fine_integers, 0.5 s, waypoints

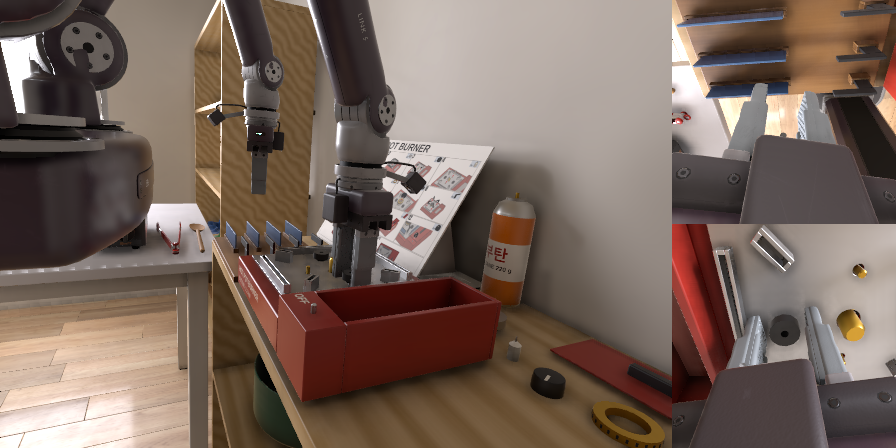R 404 -29 76, 0 0 -100, -15 99 0, 36. L 349 301 151, -1 0 -100, -26 -97 0, 30. Base. Camera 158 -492 262, 41 88 -22, 91 -41 7
40447,-2922,7593,2340,-31300,-44,3648,34874,30110,15065,-31132,4042,147,2966,0,0,0

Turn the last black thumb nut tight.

40432,-2908,7517,2311,-31291,-35,2199,34853,30106,15071,-31121,4041,134,2966,5,-4,-1
